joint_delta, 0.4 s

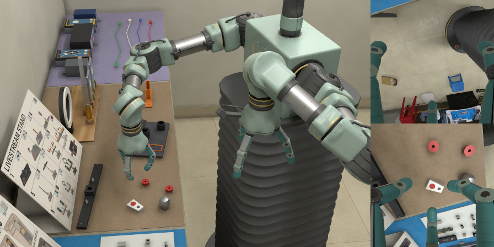R joints 81 10 -87 80 -134 109 101, 529 -3 929, -1 0 -100, -40 92 0, 59, tips 0 -43 147, 30 17 147, -30 17 147. L joints 120 72 -82 127 -119 149 -89, 304 351 1188, 0 0 -100, 0 -100 0, 142, tips 0 82 147, 71 -41 147, -71 -41 147. Torso joints 406. Base. Camera 783 1169 1959, -28 -76 -59, -94 35 -1

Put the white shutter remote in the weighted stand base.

R444419476343494414404491t500508500i498500500m502500500 L499499501501501500502500 B500500500
